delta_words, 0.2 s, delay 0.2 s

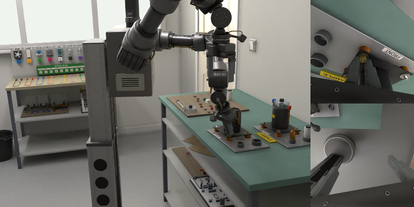R 229 274 1291, 0 100 0, 47 0 -88, 110. L 336 614 1607, 29 94 19, -54 0 84, 13. Base. Camera 666, -1 28 96, 100 3 0

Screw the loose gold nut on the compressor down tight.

R left 1 up 1 tipaway 0 L away 1 ccw 17 open 14 B500500500
